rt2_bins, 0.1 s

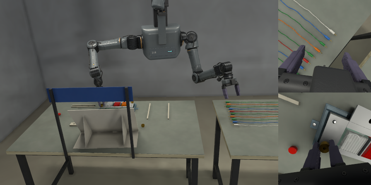R 268 -544 61, 0 0 -100, -38 92 0, 24. L 553 435 187, 39 15 -91, 34 -94 0, 94. Base. Camera 2117 -220 958, -91 0 -40, 3 100 -7

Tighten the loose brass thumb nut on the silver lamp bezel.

0 128 128 128 128 128 85 213 128 128 128 128 128 128 0 128 128 128
